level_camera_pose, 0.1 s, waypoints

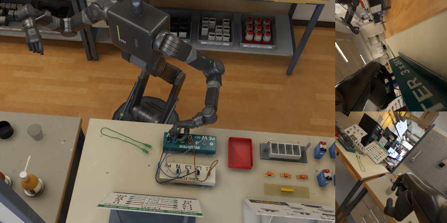R -636 1463 1264, 15 91 -40, 31 -42 -85, 12, tips 18 28 106, 17 66 108, 6 43 74, -10 40 66, -22 39 60. L 49 1650 854, -45 36 -82, 87 -1 -49, 1, tips 16 -35 105, 19 -57 108, 7 -45 63, -10 -44 55, -22 -42 50. Base. Camera 1716, 1 85 53, 100 -1 0
R341866566515591460531458415012t500500500i500500500m500500500r500500500l500500500 L512912463455536418587499451001t500500500i500500500m500500500r500500500l500500500 B500500500

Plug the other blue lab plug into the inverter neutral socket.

R341866566515591460531458415014t500499500i500502500r500500499 L512913463455537419587500451005t500504500i499497500l501500500
